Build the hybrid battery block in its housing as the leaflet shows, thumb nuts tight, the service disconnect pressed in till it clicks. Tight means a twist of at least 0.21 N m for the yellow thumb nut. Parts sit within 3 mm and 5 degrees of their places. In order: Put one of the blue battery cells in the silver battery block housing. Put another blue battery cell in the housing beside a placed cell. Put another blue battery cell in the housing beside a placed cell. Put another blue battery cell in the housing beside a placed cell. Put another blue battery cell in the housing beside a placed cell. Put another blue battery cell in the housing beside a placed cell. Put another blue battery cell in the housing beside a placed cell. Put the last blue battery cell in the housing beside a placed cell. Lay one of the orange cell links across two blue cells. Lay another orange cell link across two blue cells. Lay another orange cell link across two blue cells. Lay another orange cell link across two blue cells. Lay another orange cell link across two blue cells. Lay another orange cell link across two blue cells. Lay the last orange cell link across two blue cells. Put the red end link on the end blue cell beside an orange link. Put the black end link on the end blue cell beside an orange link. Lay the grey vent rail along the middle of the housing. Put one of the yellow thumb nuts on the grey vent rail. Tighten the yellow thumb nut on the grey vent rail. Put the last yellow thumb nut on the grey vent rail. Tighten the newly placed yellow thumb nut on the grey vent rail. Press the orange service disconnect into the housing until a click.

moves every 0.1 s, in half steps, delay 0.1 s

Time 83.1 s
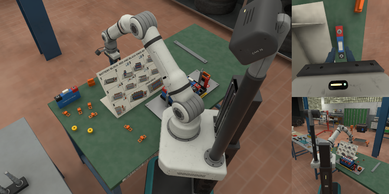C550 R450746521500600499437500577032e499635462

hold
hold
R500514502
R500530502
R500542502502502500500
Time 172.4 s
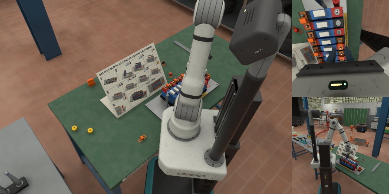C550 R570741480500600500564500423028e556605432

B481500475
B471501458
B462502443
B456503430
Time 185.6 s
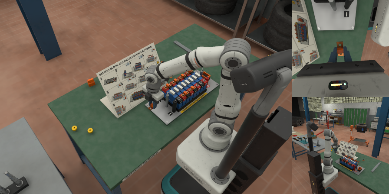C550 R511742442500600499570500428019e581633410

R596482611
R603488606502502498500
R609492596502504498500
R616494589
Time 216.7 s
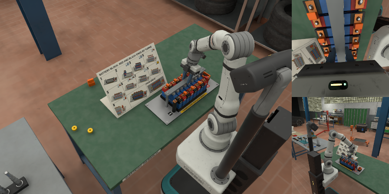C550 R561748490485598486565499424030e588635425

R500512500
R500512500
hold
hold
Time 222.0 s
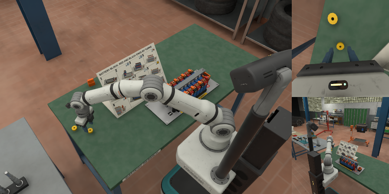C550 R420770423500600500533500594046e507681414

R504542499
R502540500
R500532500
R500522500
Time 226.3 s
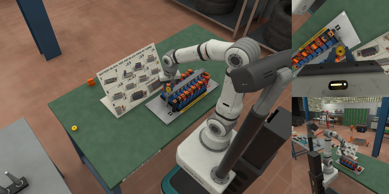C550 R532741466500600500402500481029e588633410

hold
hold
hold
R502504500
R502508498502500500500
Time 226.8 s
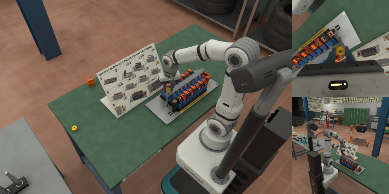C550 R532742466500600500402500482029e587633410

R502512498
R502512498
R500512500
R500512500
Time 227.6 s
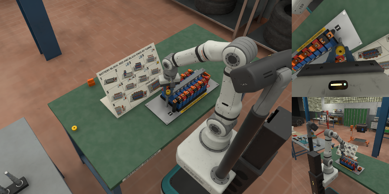C550 R532746465500600501402500482029e586633412

R502502500500534500500
R500502500500572500500
R500502500500602500500
R500502500500614502500
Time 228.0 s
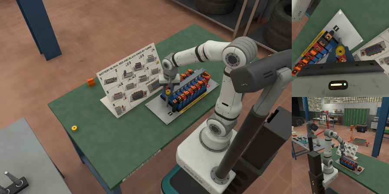C550 R532746465500600501401500512029e586633412

R500502500500620502500
R500502500500622502500
R500502500500622502500
R500502500500622502500
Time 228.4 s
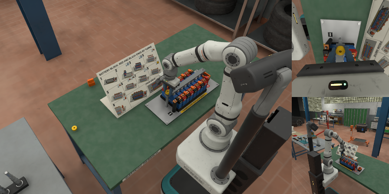C550 R532746465500600501433499574029e586633412

R500502500500622502500
R500502500500622502500
R500502500500622502500
R500502500500624502500
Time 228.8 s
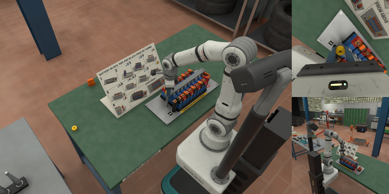C550 R532746466500600501521499598029e586633412

R500502500500624502500
R500502500498622502500
R500502500498622502500
R500502500498622502500
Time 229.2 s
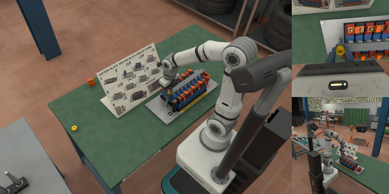C550 R532746466500600501581499558029e586633412

R500502500498622502500
R500502500500622502500
R500502500500622502500
R500502500500622502500
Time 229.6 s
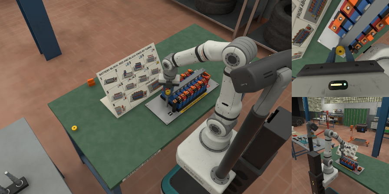C550 R532746466500600501598500478029e586633412

R500502500500624502500
R500502500500624502500
R500502500500622502500
R500502500500622502500
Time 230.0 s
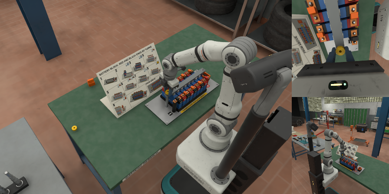C550 R532746466501600501549501413029e586633412

R500502500500622502500
R500502500500616502515
R500502500500578502506
R500500500500536502500
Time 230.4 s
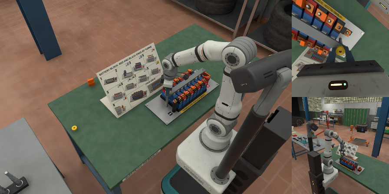C550 R532746465500600501469501405030e586633412

hold
R500500500502502500500
hold
R500500500500500500500
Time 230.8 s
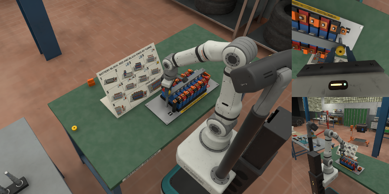C550 R532747465500600501454501411035e586633412

hold
hold
hold
R500500500500464500500
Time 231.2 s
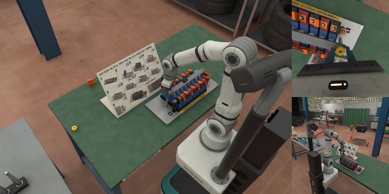C550 R532747466500600501454501411035e586633412

R500498500500424500500
R500498500500392500500
R500498500502380500500
R500500500502374498500
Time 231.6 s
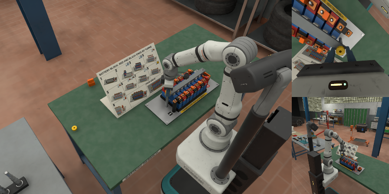C550 R532746466499600501507501400035e586633412

R500500500500372498500
R498500500500372498500
R500498502500372500500
R500498500500372500500
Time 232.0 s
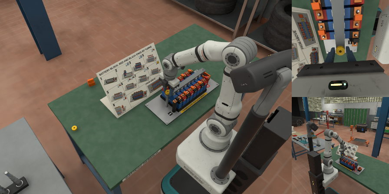C550 R532746466500600501575501433035e586633412

R500500500500372500500
R500500500502372498500
R500500500502372498500
R500500500500372498500
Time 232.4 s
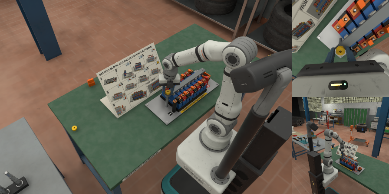C550 R532746466500600501599500516035e586633412

R500500500500372500500
R500500500500372500500
R502500498500372500500
R500500500502372498500
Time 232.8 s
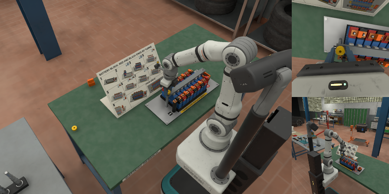C550 R532746466499600501540499592035e586633412

R500500500502372498500
R500500500502370500500
R500500500500372500500
R500500500500372498500
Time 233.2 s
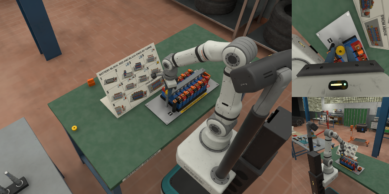C550 R532746466500600501453499588035e586633412

R500498500500372498500
R500500500500372500500
R500500500500372500500
R500500500502372500500
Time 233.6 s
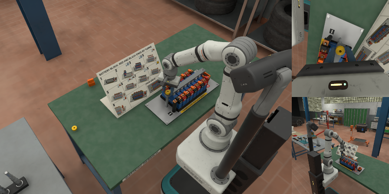C550 R532746466500600501405500530035e586633412

R500500500502380500486
R500500500500418500500
R500500500500462500500
hold
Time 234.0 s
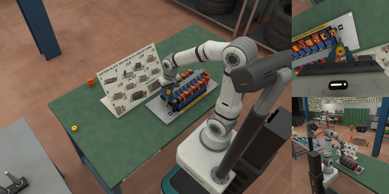C550 R532746466500600501411500455029e586633412

hold
hold
R500498500500500500490
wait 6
R500498500500538500500
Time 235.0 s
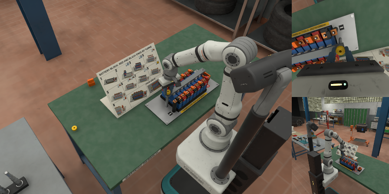C550 R532746466500600501413500451029e586633412

R500498500500576500500
R500498500500608500500
R500498500500620502500
R500498500500626502500
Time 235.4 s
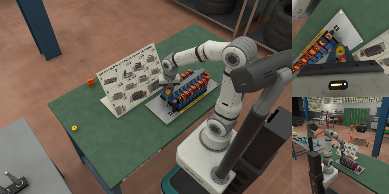C550 R532746466500600501400500504029e586633412

R500498500500628502500
R500498500498628502500
R500498500498628502500
R500498500500628502500
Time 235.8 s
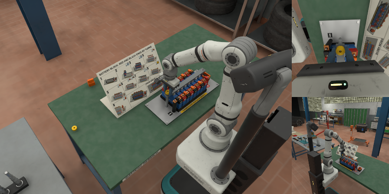C550 R532746466500600501439499579029e586633412

R500498500500630502500
R500498500500630502500
R500498500500628502500
R500498500500628502500
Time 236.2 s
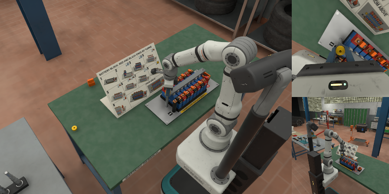C550 R532746466500600501524499597029e586633412

R500498500500628502500
R500498500500628500500
R500498500500628500500
R500498500500628502500
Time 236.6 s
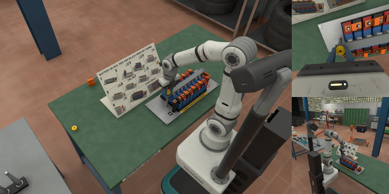C550 R532747466500600501590499543029e586633412

R500498500500628502500
R500498500500628502500
R500498500500630502500
R500498500500630502500
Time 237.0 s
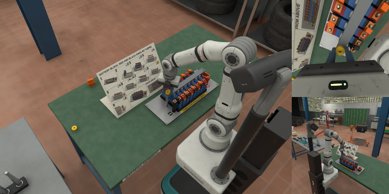C550 R532747466501600501585500447029e585633412

R500498500501628504500
R500498500501628504500
R500498500500628502500
R500498500500628502500
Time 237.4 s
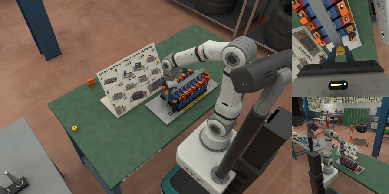C550 R532747466500600501522501403029e586633412

R500498500500620502515
R500498500500582502506
R500498500500538500500
hold
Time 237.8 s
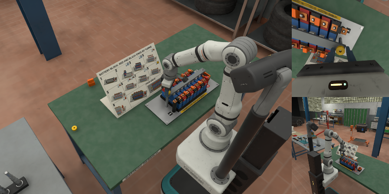C550 R532746466500600501455501411036e586633412

hold
hold
hold
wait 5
R500500500500464500500
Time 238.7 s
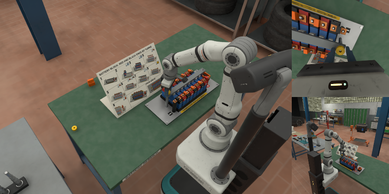C550 R532746466500600501454501411035e586633412

R500500500500424500500
R500500500500394500500
R500500500502380500500
R500500500502374500500
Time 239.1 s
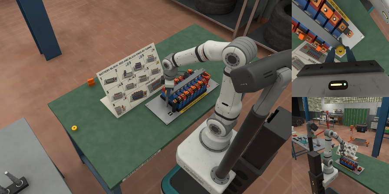C550 R532746466500600501506501400035e586633412

R500500500500372498500
R500500500500372498500
R500500500500372498500
R502500500500372500500
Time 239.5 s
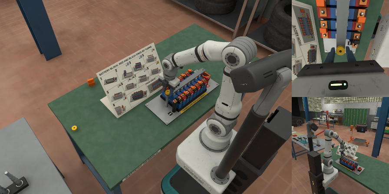C550 R532747466500600501581501442035e586633412

R500500500500372500500
R500500500500372500500
R500500500502372500500
R500500500502372498500
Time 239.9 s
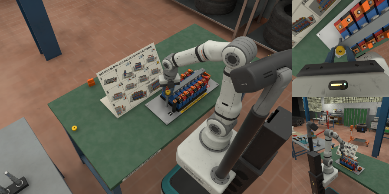C550 R532747465500600501596500526035e586633412

R500498500502370498500
R500498500500370498500
R500500500500372500500
R500500500500372500500
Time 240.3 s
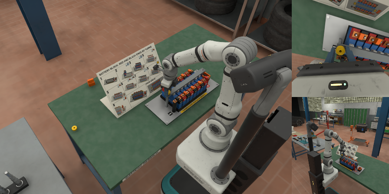C550 R532746465500600501540499592035e586633412

R500500500500372498500
R500500500502372498500
R500500500502372500500
R500500500500372500500
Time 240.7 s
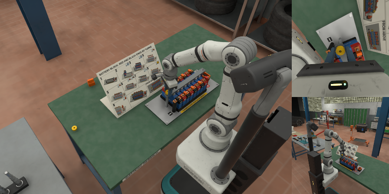C550 R532747466500600501454499589035e586633412

R502498500500372500500
R500500500500372498500
R500500500502372500500
R500500500502372500500
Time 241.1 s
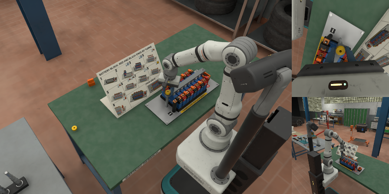C550 R532747465500600501402500520035e586633412

R500500500500380500486
R500500500500418498500
R500500502500462500500
hold
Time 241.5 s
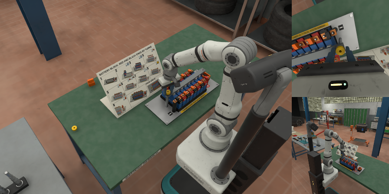C550 R532747466500600501412501453030e586633412

hold
hold
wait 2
R500498500500538500500
R500500500500578500500
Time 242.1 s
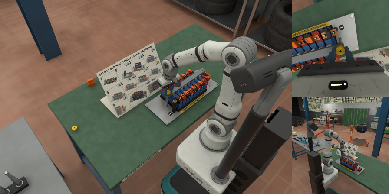C550 R532747466500600501412500452029e586633412

R500500500500608500500
R500500500500620502500
R500500500500626502500
R500500500500628502500
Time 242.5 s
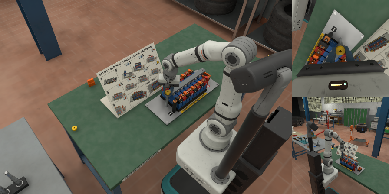C550 R532747466500600501407500536029e586633412

R500500500498628502500
R500500500498628502500
R500500500500628502500
R500500500500630502500
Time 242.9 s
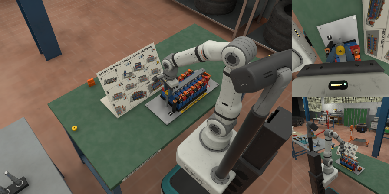C550 R532747466500600501459499591029e585633412

R500500500500630502500
R500500500500628502500
R500500500500628500500
R500500500500628502500
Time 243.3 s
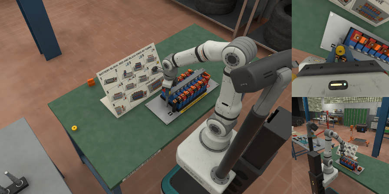C550 R532747465500600501545499589029e586633412

R500500500500628502500
R500500500500628502500
R500500500498628500500
R500500500498630502500
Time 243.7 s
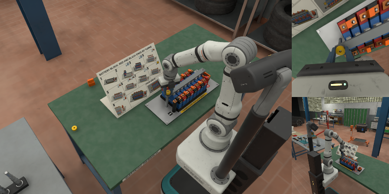C550 R532747465500600502598499521029e586633412

R500500500500630502500
R500500500500628502500
R500500500500628502500
R500500500500628502500
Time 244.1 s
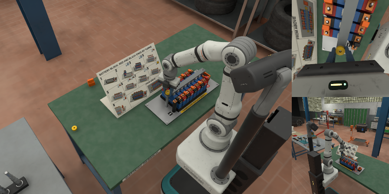C550 R532747465501600501578500437029e585633412

R500500500500628502500
R500500500500628502500
R500500500500630502500
R500500500500622502514
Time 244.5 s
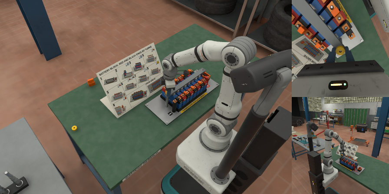C550 R532747466500600501489501401029e585633413

R500500500500582502506
R500500500500536502500
hold
hold
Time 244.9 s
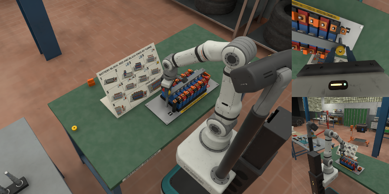C550 R532747466500600501453500411035e585633412

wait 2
R500498500502464498500
R500498500502424498500
R500500500500394500500
R500500500500380500500
